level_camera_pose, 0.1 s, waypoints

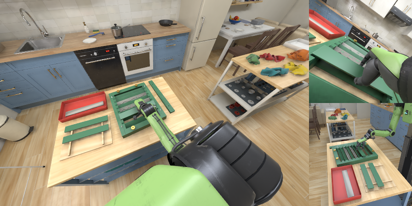R -125 645 448, -17 96 21, -44 -26 86, 26, tips 15 18 124, 15 74 126, 6 44 63, -11 43 56. Base. Head -35 52. Camera 704, 0 79 62, 100 0 0
R469661362483596521456474586026t500500500i500500500m500500500r500500500 B500500500 E500500

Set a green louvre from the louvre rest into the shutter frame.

R468661362480595524457470585011t501510499i501489498
